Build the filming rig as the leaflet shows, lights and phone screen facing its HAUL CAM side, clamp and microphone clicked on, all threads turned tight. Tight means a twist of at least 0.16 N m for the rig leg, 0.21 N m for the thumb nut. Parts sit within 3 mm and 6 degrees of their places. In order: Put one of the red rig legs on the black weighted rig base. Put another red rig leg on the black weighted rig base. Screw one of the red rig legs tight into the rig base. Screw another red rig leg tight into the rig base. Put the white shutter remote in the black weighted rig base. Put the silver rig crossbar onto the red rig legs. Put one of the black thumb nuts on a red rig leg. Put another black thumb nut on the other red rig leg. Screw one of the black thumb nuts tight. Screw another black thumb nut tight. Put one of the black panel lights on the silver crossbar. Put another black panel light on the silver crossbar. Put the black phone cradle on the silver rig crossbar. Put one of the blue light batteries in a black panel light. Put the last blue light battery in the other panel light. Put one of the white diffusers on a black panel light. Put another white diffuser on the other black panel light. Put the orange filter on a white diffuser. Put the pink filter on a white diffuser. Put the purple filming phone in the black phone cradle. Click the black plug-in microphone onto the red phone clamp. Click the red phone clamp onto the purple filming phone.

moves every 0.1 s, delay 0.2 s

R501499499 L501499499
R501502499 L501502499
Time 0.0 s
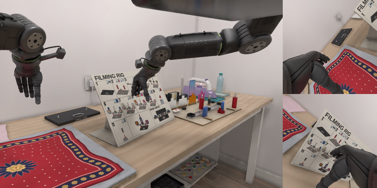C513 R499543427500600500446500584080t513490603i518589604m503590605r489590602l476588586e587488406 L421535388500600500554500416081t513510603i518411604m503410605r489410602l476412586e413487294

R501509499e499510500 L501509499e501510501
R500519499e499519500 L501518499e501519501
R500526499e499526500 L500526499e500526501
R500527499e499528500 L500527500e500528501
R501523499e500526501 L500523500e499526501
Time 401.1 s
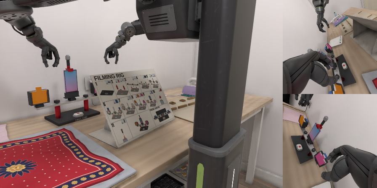C513 R457515523501600501403500524036t513515605i520564605m505563606r491534555l482534549e552456533 L399515462501600497456498410028t513481605i520441605m505440605r492466555l482467550e417468376

hold
hold
hold
hold
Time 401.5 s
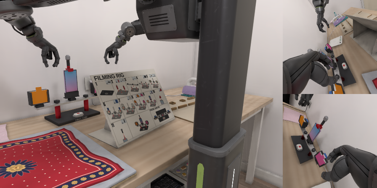C513 R457515523501600501403500524036t513515605i520564605m505563606r491534555l482534549e552456533 L399515462501600497456498410028t513481605i520441605m505440605r492466555l482467550e417468376

hold
hold
hold
hold
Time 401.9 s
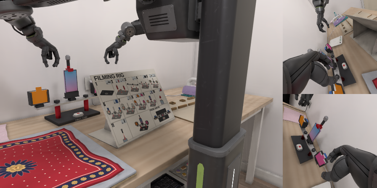C513 R457515523501600501403500524036t513515605i520564605m505563606r491534555l482534549e552456533 L399515462501600497456498410028t513481605i520441605m505440605r492466555l482467550e417468376

done
